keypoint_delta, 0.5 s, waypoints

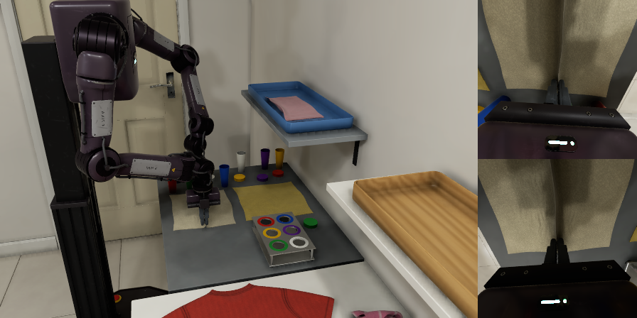R -125 783 1179, 0 100 0, 98 0 21, 2. L -166 783 1381, 0 100 1, -98 0 -21, 3. Base. Camera 797, 0 42 91, 100 1 0

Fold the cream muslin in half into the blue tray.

R502469494502501500493501498 L500470495495500498504500500 B500500500
